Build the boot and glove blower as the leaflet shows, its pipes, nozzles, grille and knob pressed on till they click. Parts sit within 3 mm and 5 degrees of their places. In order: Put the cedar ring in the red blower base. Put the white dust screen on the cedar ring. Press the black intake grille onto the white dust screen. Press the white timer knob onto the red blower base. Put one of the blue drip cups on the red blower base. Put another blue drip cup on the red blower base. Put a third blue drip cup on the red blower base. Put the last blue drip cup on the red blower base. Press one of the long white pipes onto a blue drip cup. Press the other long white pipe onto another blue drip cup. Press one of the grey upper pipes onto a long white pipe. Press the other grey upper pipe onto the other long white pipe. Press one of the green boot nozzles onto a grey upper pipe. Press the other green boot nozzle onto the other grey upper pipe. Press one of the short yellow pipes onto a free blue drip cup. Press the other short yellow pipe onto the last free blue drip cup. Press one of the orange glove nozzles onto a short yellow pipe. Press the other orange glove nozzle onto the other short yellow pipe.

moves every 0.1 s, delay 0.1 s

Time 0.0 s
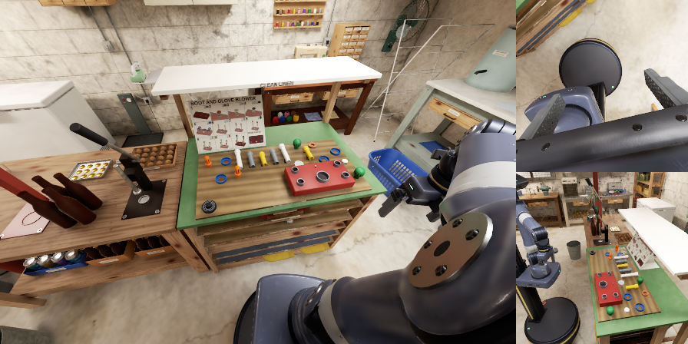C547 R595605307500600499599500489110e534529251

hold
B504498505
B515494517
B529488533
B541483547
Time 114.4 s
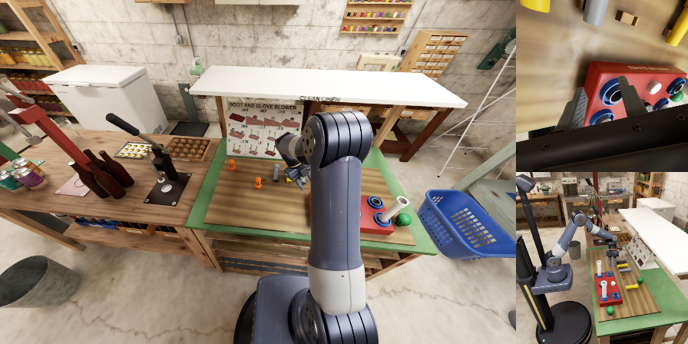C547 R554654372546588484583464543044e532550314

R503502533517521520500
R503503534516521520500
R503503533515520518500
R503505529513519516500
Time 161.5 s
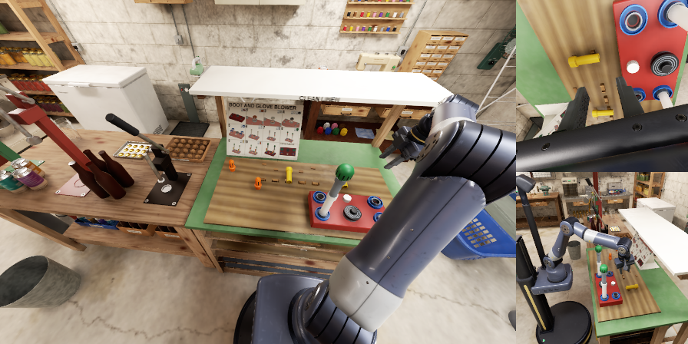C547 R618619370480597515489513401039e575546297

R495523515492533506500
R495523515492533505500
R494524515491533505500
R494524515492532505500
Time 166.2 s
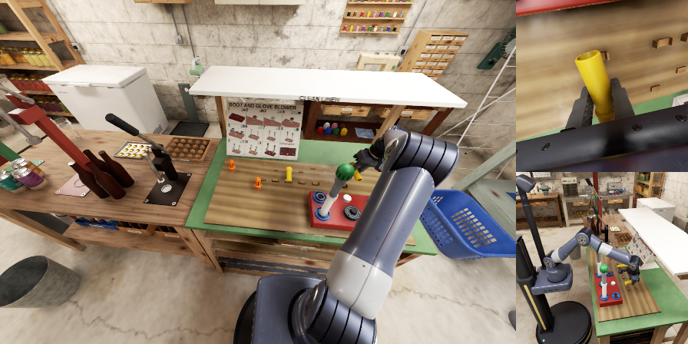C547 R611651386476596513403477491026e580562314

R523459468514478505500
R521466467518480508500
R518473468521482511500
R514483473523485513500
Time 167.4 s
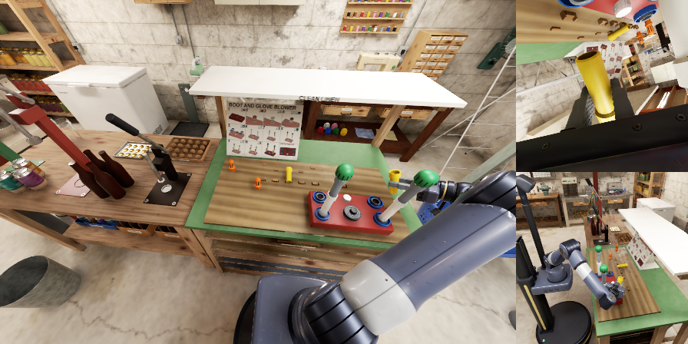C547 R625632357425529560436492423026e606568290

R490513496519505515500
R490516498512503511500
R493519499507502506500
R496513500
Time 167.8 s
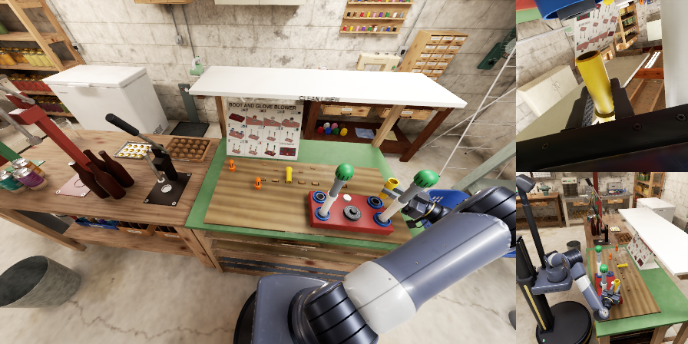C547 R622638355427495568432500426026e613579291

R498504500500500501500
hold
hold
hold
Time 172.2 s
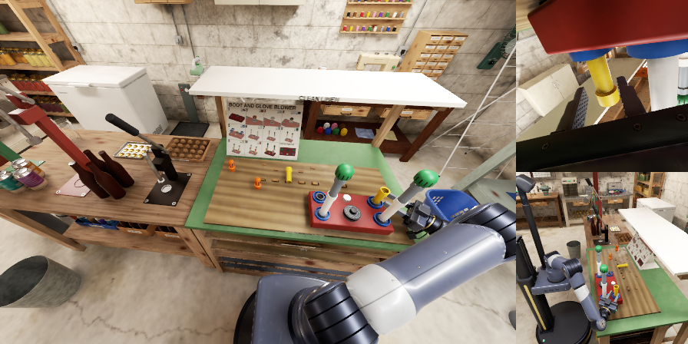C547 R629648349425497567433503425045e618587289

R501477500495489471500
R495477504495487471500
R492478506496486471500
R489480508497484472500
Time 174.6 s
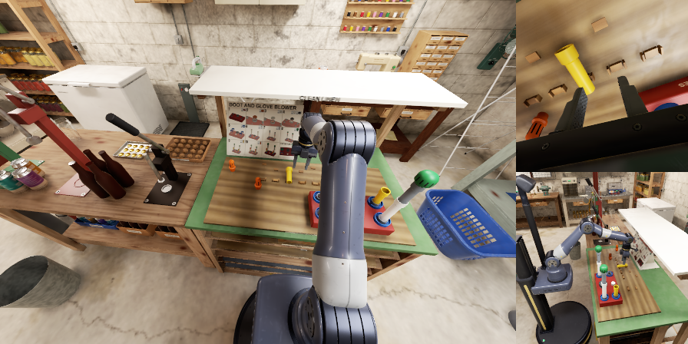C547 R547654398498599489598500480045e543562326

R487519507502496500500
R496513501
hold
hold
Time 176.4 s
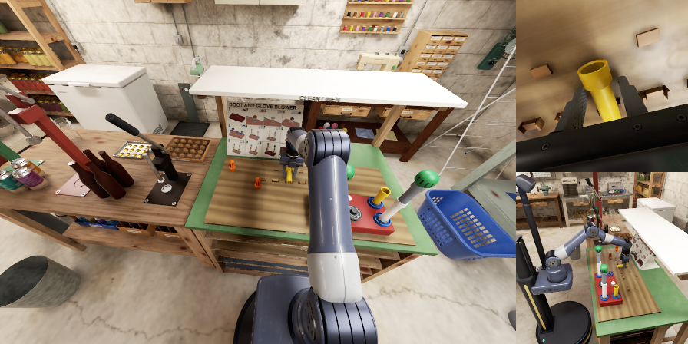C547 R540673402499600491599500488045e539571333

hold
R501499499500499500460
R501500499500499500460
R501499499500500500460
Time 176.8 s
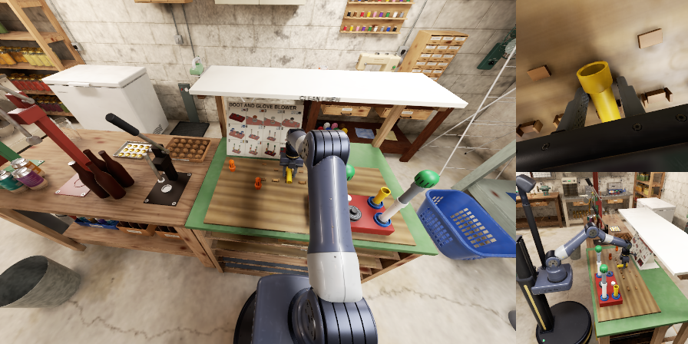C547 R540674402499600491599500488041e539572334

R500499499
hold
hold
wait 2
R501481498500501499500
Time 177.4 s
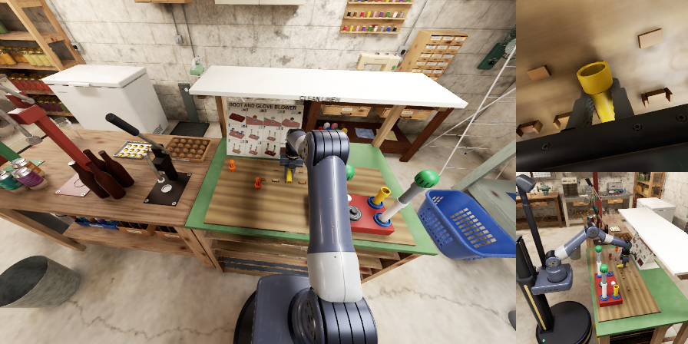C547 R540674402499600491599500488025e539572334

R503465495499503497500
R509463487498511490500
R515473479496519483500
R518478475497522478500
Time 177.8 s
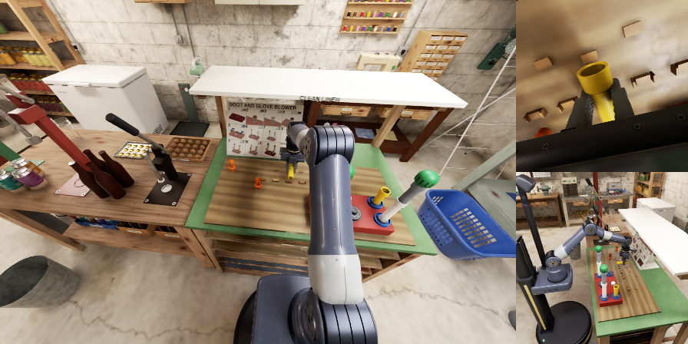C547 R541663400506599490598492481025e538566330

R518482475499523476500
R518485475501523475500
R518486476503522476500
R518486475506521475500
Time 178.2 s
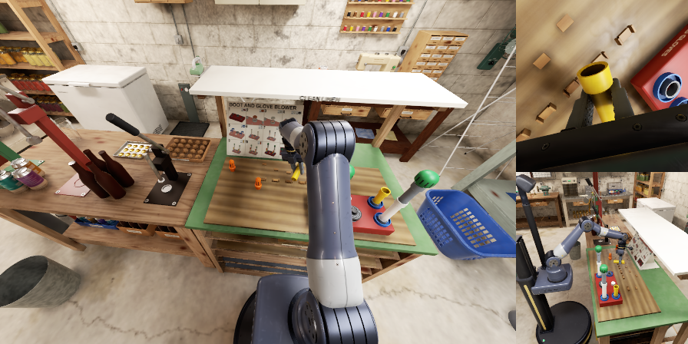C547 R549655390534592481578461450025e534561325

R518486476507520474500
R518486477509519474500
R517486478511517474500
R516486477512514473500
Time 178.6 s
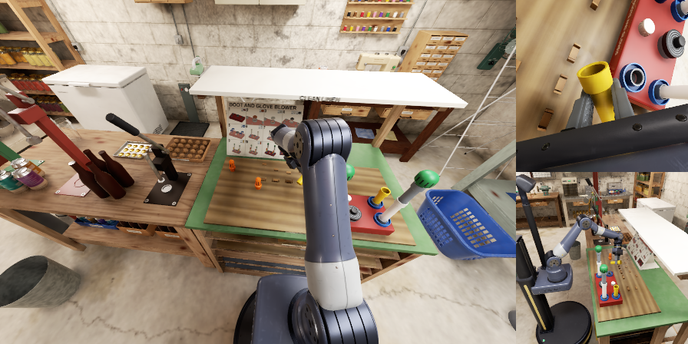C547 R557649379561576476539445426025e530558322

R516486478513513473500
R516486478516511473500
R516486479517509473500
R515486479518507473500
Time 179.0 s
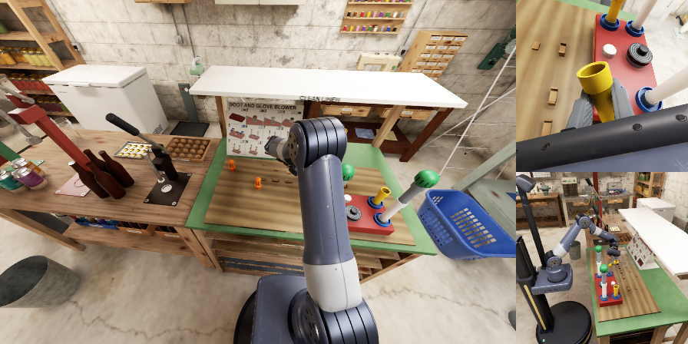C547 R564643370582551475502454411025e527557321

R513488481519505474500
R512490482519502475500
R511494484517500478500
R508504488512499485500
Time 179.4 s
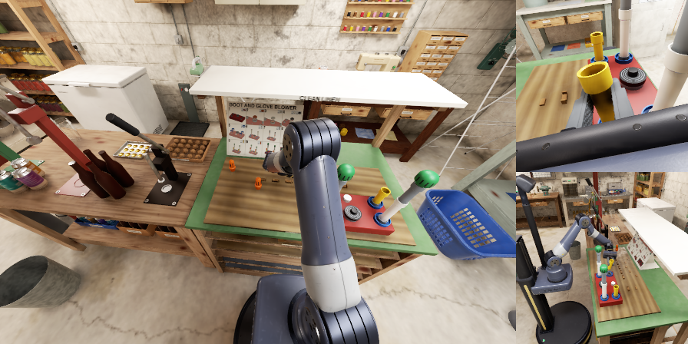C547 R569638362595522480483485403025e525558322

R504513493507499491500
R502510496
R501503498501500499500
hold
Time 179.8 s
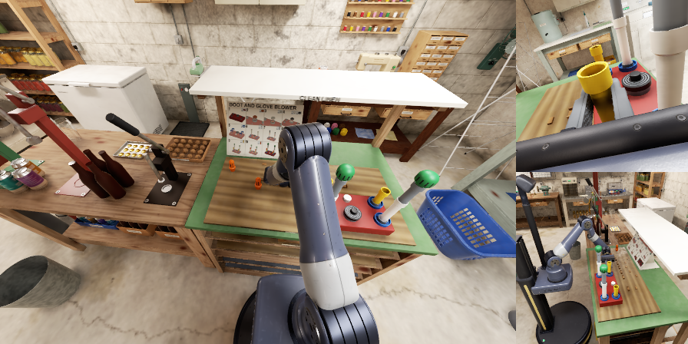C547 R571641359598508483483499401025e523563325

hold
R500503500
R499506501
R499506501
R500505500
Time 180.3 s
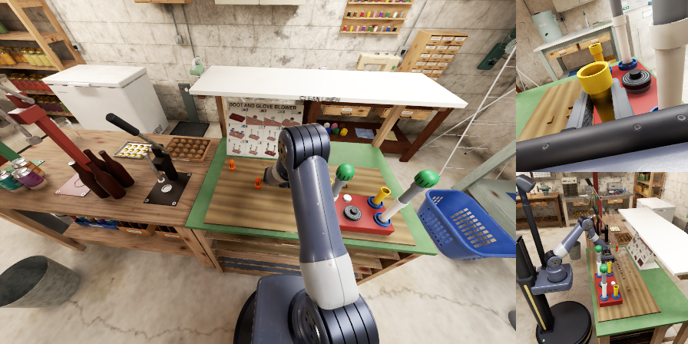C547 R571642359598508483483500401025e523564326

R501505499
R501505499
R501505499
R500505499
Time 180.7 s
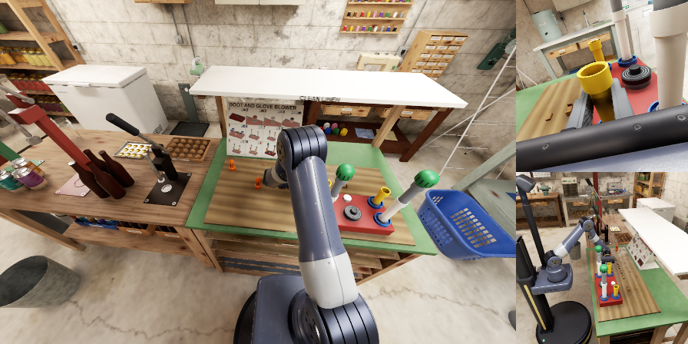C547 R571645359598508483483500401025e523566328

R500504499
hold
hold
hold
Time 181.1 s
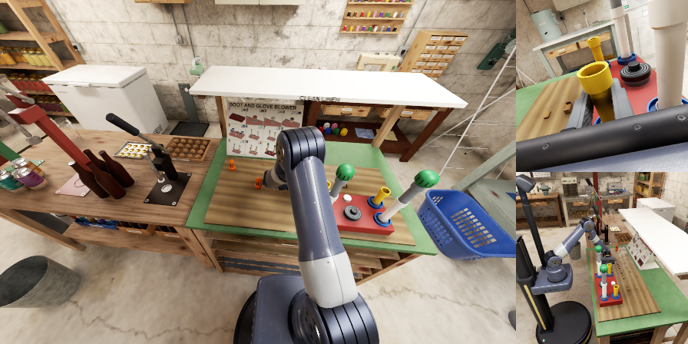C547 R571646359598508483483500401025e522567329

R501504499
R501509499
R501511499
R501511499
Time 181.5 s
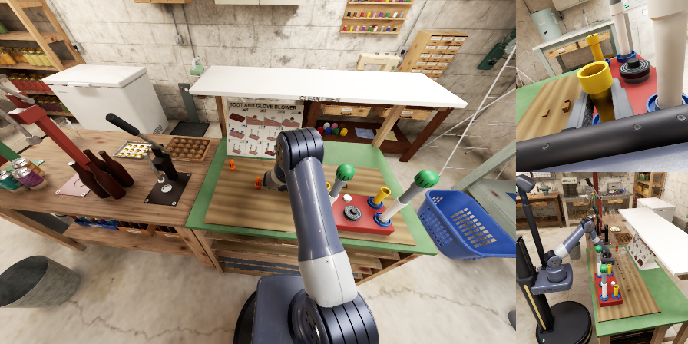C547 R571648359598508483483500402025e522568330

R501511500
hold
hold
R501504500
R501498500
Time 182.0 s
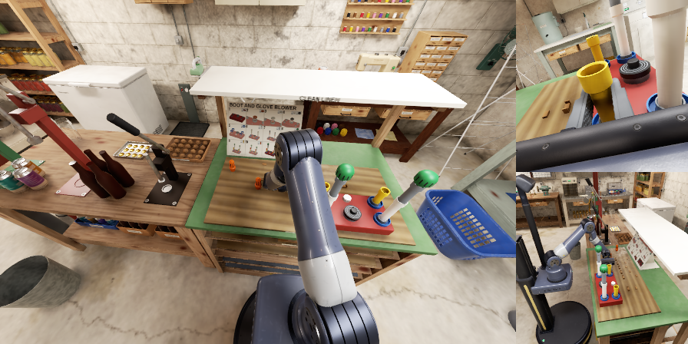C547 R571649360598506483483500402025e522570331

R501496500
R501496500501500502500
hold
hold
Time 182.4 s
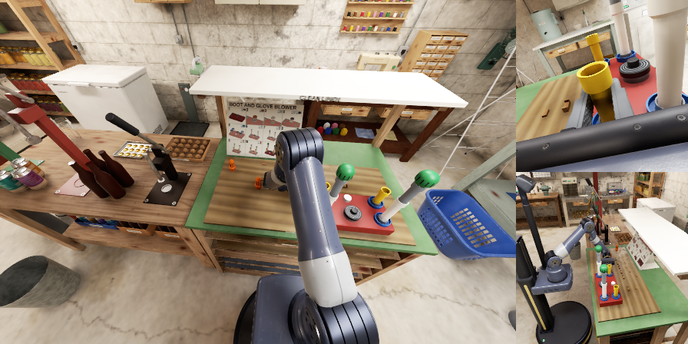C547 R571648359598508483483500402025e522568329

R501497499
R501499499500500500513
hold
hold
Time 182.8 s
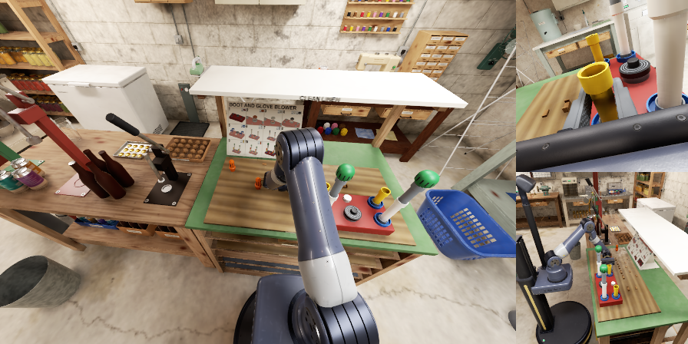C547 R571648359598508483483500402035e522569330

hold
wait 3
R484493502
R467487505499499501511
R455489509493496506500
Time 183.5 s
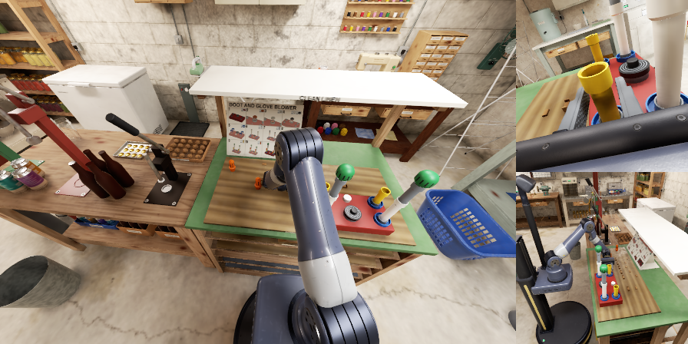C547 R568647360598509483483500402038e520568329

R450493514485492511500
R450497518481488515500
R451501520480484519500
R451503522482482521500
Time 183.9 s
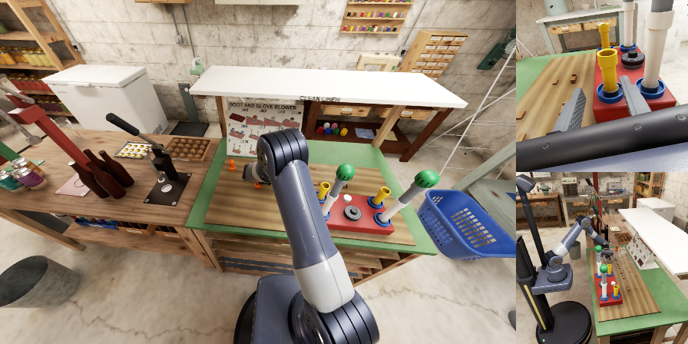C547 R547644366597521491495479402049e510565323

R449504525484481522500
R449504527487480522500
R448503528489478523500
R447502528491477522500
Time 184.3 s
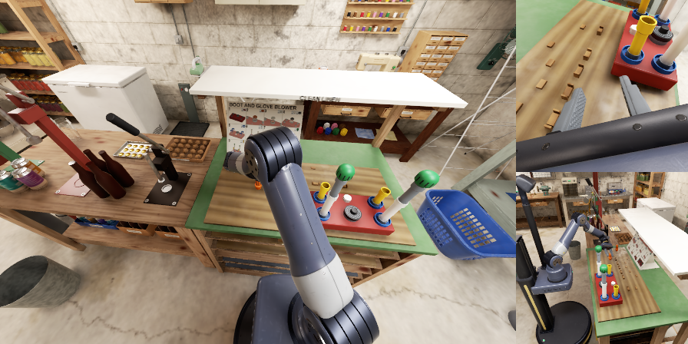C547 R527646376588547507527461412049e505560316

R445502529493476522500
R443502530495475521500
R442501531496473520500
R442501531498472519500
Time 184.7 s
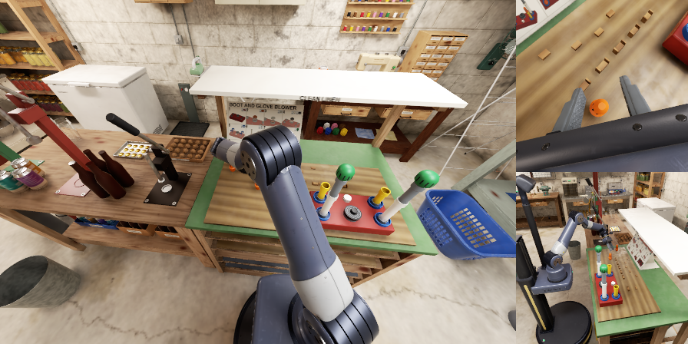C547 R500647390558576528572468438049e504557312

R440500532501472519500
R444502531503475517500
R451506529505477514500
R468514524504484510500
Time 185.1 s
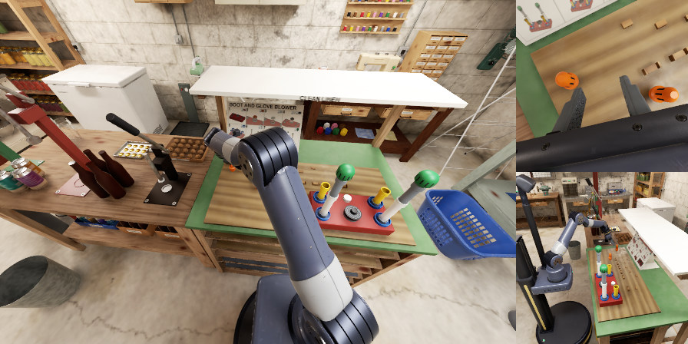C547 R477648402526587542594487469049e502559313

R487517516502493505500
R497513509
R500505503501499501500
hold
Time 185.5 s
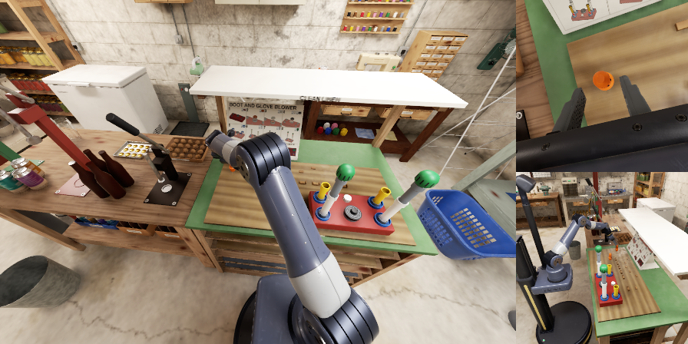C547 R465654411507587549599499487049e501565318

hold
R502508503
R502518506
R502522508
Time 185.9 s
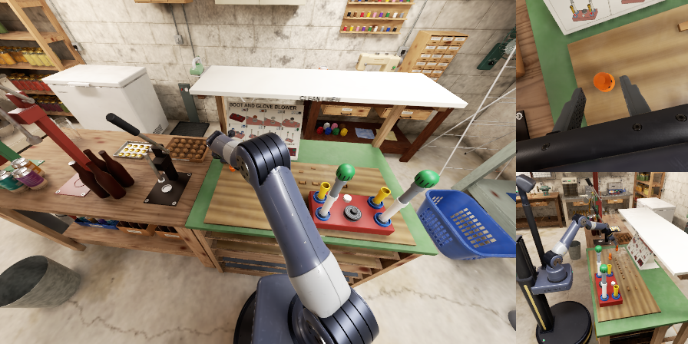C547 R465655413506587550599499488049e501566319

R502520508
R502515506
R501510504
hold
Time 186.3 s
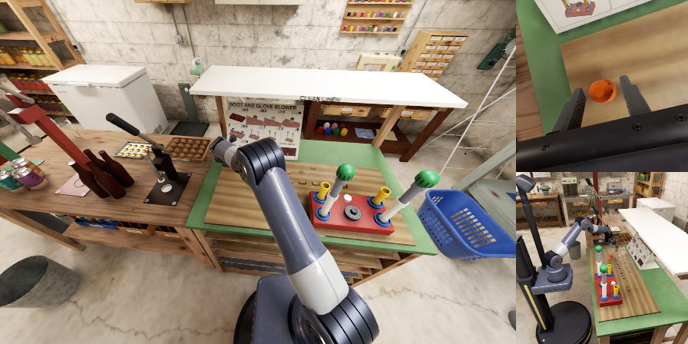C547 R465665416507587549599499488049e500572323

R501501500
R501499499
R501499499500500501460
R501498499500500501460
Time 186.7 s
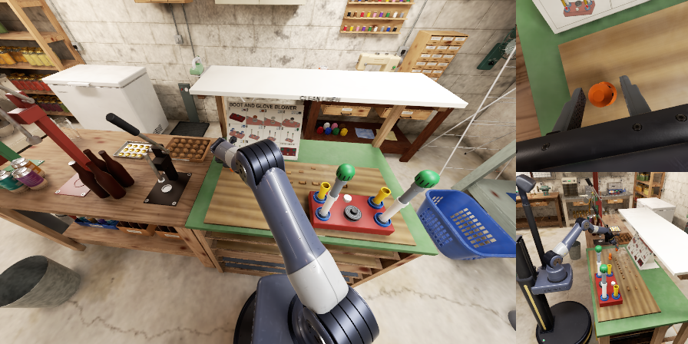C547 R465666417506587549599500488049e499573323

R501499499500500500460
R500499499500500500461
hold
hold
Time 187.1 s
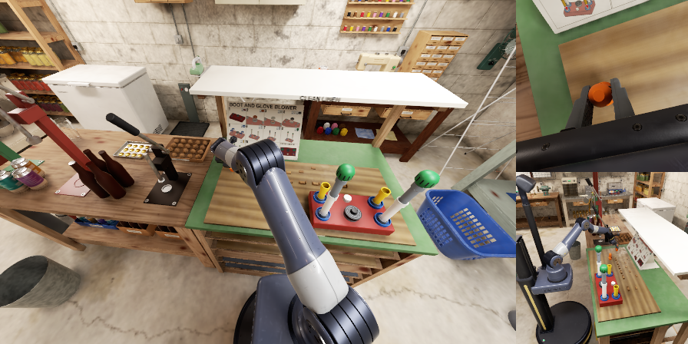C547 R465666417506587549599500488025e499573323

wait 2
R503482498500501500500
R509466497498503500500
R529464491495510499500
R549472486492517499500
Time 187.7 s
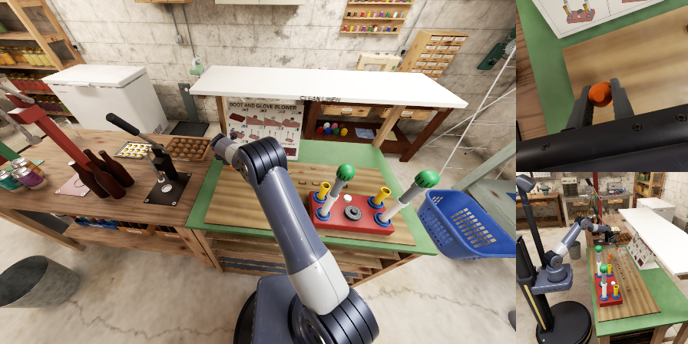C547 R467659416507587548599500486025e501570322

R561477482490521499500
R565482480489523499500
R564485479490524498500
R564486478492524498500
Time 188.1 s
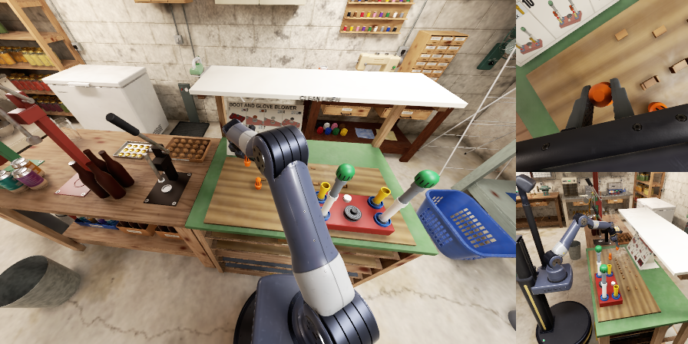C547 R487649411518592535593496463025e511560319

R565487477492524498500
R565487477493524498500
R564487476494524497500
R562487476495523497500
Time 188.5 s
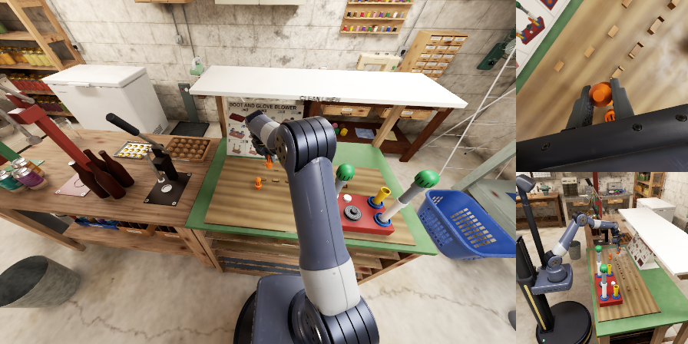C547 R518643400530595512570487430025e522554317

R562486476496523497500
R562486475496524496500
R561487474497524496500
R561487474498523496500
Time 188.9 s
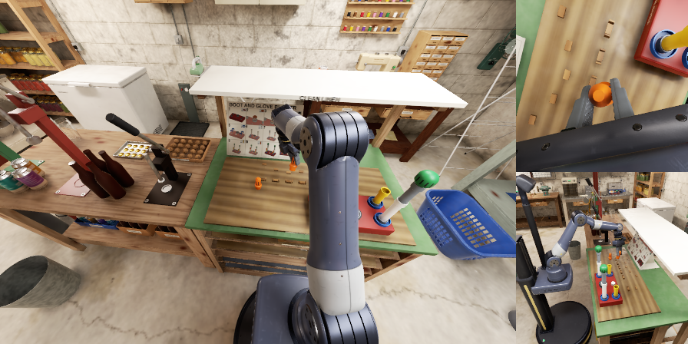C547 R541638391535594497546480413025e533550314

R561486474500523496500
R561486473501523495500
R561486472501523494500
R559487473502522494500
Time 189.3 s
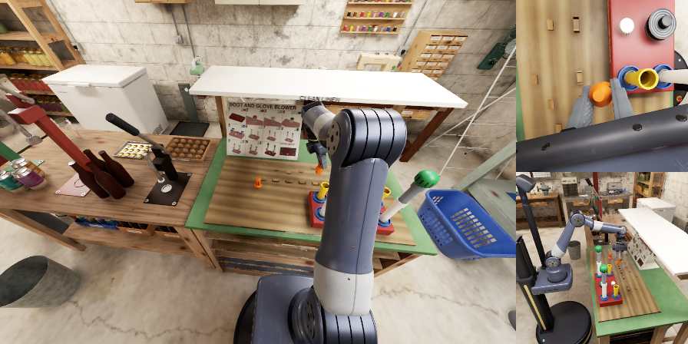C547 R571631378536591481507477403025e543546310

R559487472503522494500
R558487472504521493500
R558488472505521492500
R558489472506520492500
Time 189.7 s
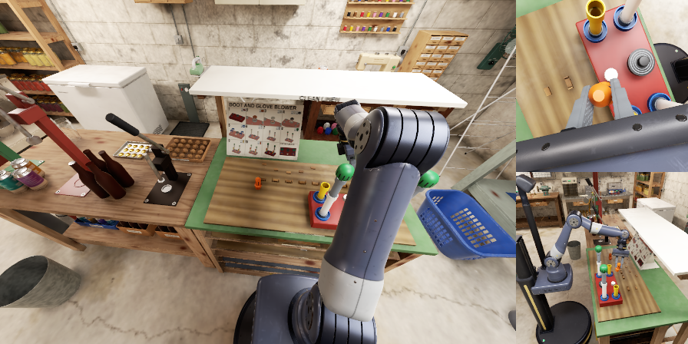C547 R597626366537589473472483405025e553544305

R555492473506519492500
R548496475506517492500
R535505481505512493500
R520513489503506496500
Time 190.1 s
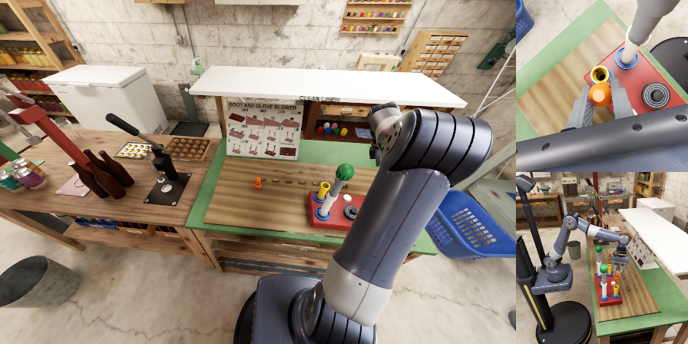C547 R620623355538587470445496417025e561543300

R508511495
R502503499
hold
hold
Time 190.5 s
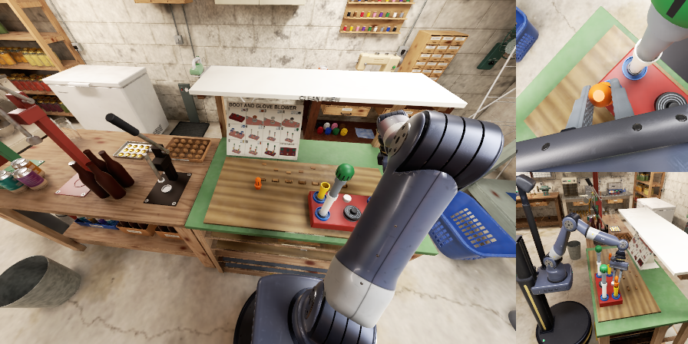C547 R626627352540587470440500420025e564544300

hold
hold
R499500499
R499500500
R499500500
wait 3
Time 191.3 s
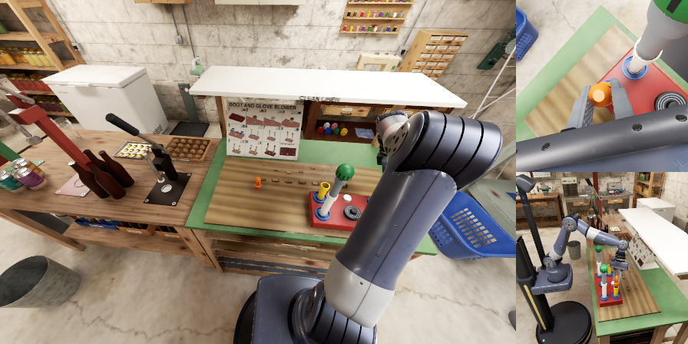C547 R625627352540587470440500420025e564544300

R500504499
R500508498
R500509498
R500507499
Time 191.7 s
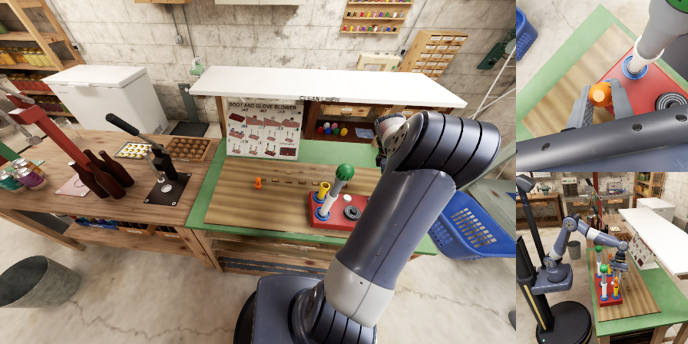C547 R625629352540587470440499420025e564544301

R500505500
R500505500
R499505499
hold
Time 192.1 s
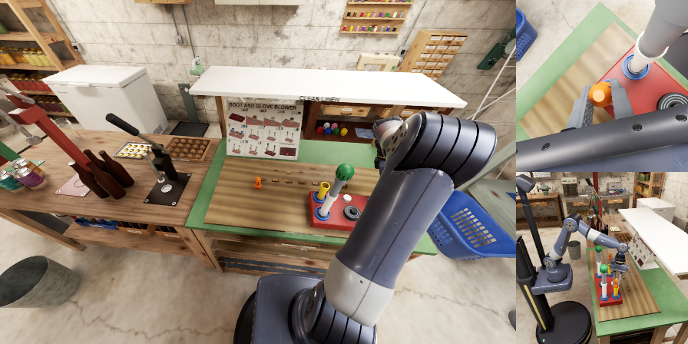C547 R626632352540586470440500420025e564545302

hold
R499505500
R499510500
R499512500
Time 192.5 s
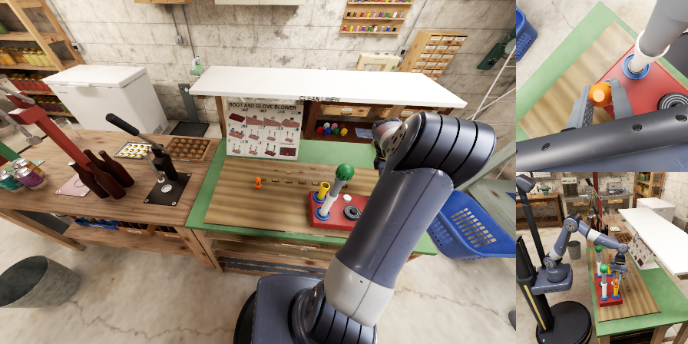C547 R626633352540586470440500420025e564545302

R499513499
R499511499
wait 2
R499504500
R499499500
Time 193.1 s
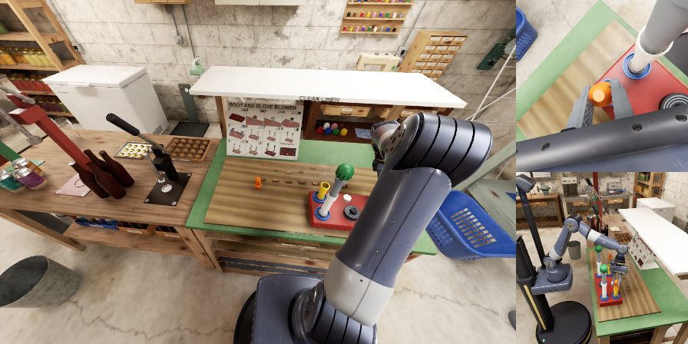C547 R626634352541586470440500420025e565546303

R499498499
R499498499501500501500
hold
hold
